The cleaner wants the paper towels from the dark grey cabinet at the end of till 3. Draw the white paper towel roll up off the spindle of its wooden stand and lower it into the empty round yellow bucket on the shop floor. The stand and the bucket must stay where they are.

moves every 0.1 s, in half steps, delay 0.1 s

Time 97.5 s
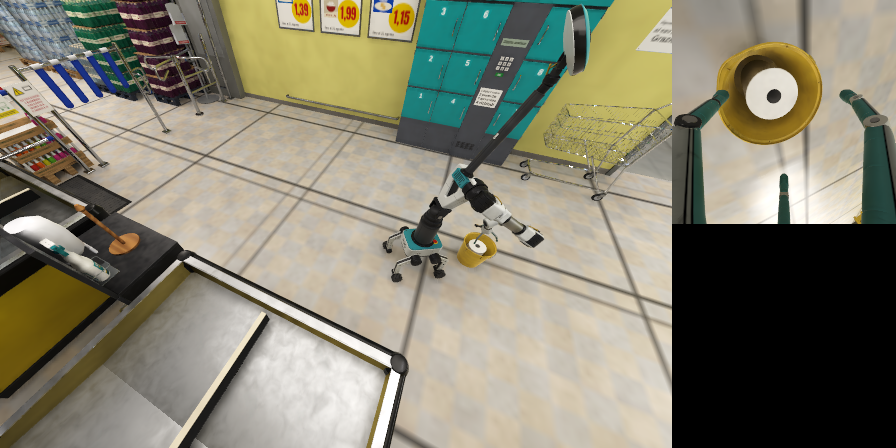C551 R823893543538591519582458540175t500404700i584549700m417548700e799777455

done
